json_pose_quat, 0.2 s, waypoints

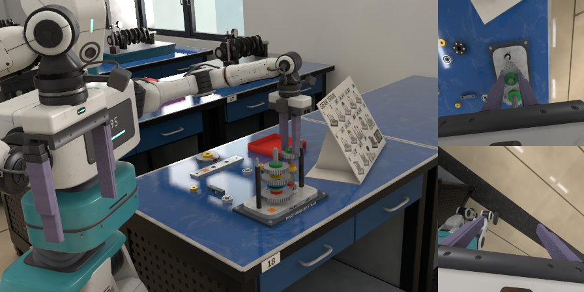R 333 -384 398, 0 0 -100, 0 -100 0, 128. L 439 503 175, 0 0 -100, 88 -47 0, 31. Base. Camera 769 -944 731, -34 88 -34, 94 34 -6
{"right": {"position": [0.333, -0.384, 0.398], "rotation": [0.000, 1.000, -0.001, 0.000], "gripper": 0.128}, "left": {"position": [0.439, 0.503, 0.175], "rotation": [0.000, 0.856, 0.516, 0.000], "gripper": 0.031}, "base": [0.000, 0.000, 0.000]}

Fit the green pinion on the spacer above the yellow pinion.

{"left": {"position": [0.439, 0.503, 0.157], "rotation": [0.001, 0.857, 0.516, -0.001], "gripper": 0.021}}
